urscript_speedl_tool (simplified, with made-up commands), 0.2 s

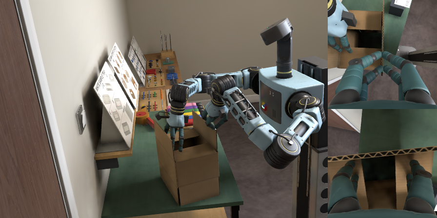R -40 728 1443, -23 97 -5, -22 0 98, 112, tips 18 -66 131, 19 67 131, -19 66 132, -19 -66 131. L 130 633 1387, -16 87 47, 95 0 32, 0, tips 19 5 130, 19 -8 130, -19 -4 130, -19 9 130. Base. Camera 1756, -4 37 93, 99 11 0

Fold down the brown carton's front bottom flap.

right: speedl(in_tool([0.000, 0.000, 0.000, 0.00, 0.00, 0.00]), a=5)
right: rq_move(0)
right: set_thumb([0.000, 0.000, 0.000])
right: set_index([0.000, 0.000, 0.000])
right: set_middle([0.000, 0.000, 0.000])
right: set_ring([0.000, 0.000, 0.000])
left: speedl(in_tool([-0.003, -0.056, 0.007, 0.00, 0.00, 0.00]), a=5)
left: rq_move(254)
left: set_thumb([0.000, 0.000, 0.000])
left: set_index([0.000, -0.005, 0.001])
left: set_middle([0.000, 0.000, 0.000])
left: set_ring([0.000, 0.000, 0.000])
set_base([0.000, 0.000, 0.00])
